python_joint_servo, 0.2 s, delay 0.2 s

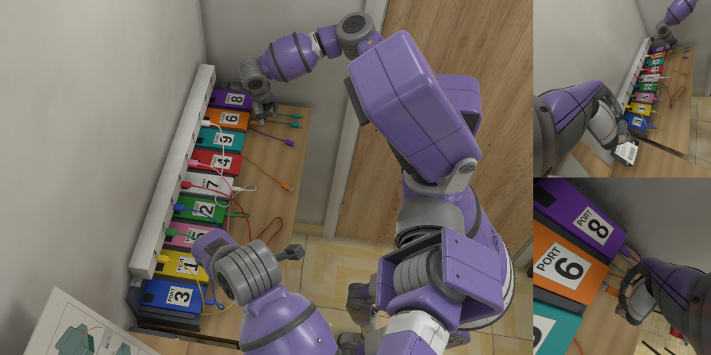R joints 103 63 -109 82 84 -83 115, 436 -407 910, -15 42 -89, -16 -90 -40, 0, tips 18 38 107, 21 52 109, 7 45 63, -10 43 56. L joints 138 74 -86 116 112 -79 2, 392 234 1263, 0 0 -100, -71 70 0, 5, tips 17 -32 106, 18 -62 108, 6 -43 74, -10 -41 66. Torso joints 491. Base. Camera 256 595 2078, 10 -57 -82, -98 -17 0
right.servo_j([1.801, 1.094, -1.895, 1.438, 1.467, -1.455, 2.012])
right.gripper.move(0.000)
right.move_thumb(0.018, 0.038, 0.107)
right.move_index(0.021, 0.052, 0.109)
right.move_middle(0.007, 0.045, 0.063)
right.move_ring(-0.010, 0.043, 0.056)
left.servo_j([2.415, 1.298, -1.496, 2.016, 1.963, -1.382, 0.039])
left.gripper.move(0.005)
left.move_thumb(0.017, -0.032, 0.106)
left.move_index(0.018, -0.062, 0.108)
left.move_middle(0.006, -0.043, 0.074)
left.move_ring(-0.010, -0.041, 0.066)
torso.move(0.491)
base.move(0.000, 0.000, 0.000)

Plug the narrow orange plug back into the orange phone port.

right.servo_j([1.797, 1.088, -1.893, 1.430, 1.467, -1.451, 2.010])
right.move_thumb(0.019, 0.046, 0.103)
right.move_index(0.021, 0.046, 0.104)
right.move_ring(-0.010, 0.043, 0.057)
left.move_thumb(0.018, -0.032, 0.107)
left.move_index(0.017, -0.061, 0.107)
